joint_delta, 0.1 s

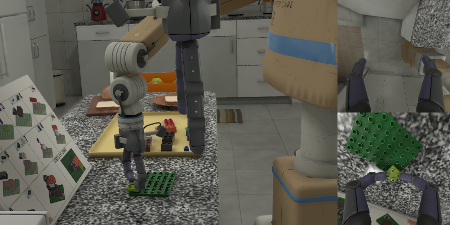R joints 77 -5 -111 53 -66 1 40, 421 -87 18, 0 0 -100, -35 94 0, 26, tips 0 -23 130, 0 19 131. L joints 142 -11 124 113 49 38 -101, 334 426 323, 0 0 -100, 0 -100 0, 126, tips 0 75 146, 0 -74 147. Torso joints 530. Base. Camera 383 944 473, -5 -96 -26, -100 6 -4

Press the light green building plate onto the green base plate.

R505503495521502494482485t500508497i500489495
